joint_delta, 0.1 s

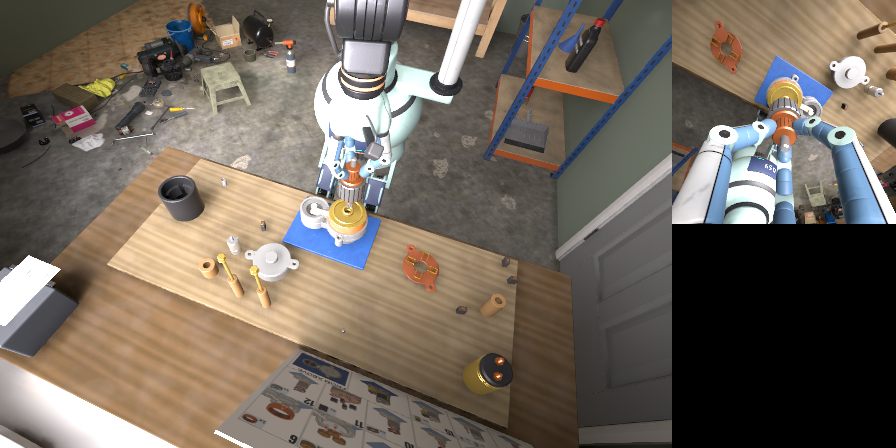R joints -15 5 110 -2 55 105, 391 106 1034, 0 1 -100, 1 -100 -1, 21, tips 0 -18 146, 16 10 146, -16 10 146. Torso joints 251. Base. Camera 782 206 1438, -54 -17 -82, -36 93 4

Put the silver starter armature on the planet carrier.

R498497517495477505485t500522487i470483479m529483479
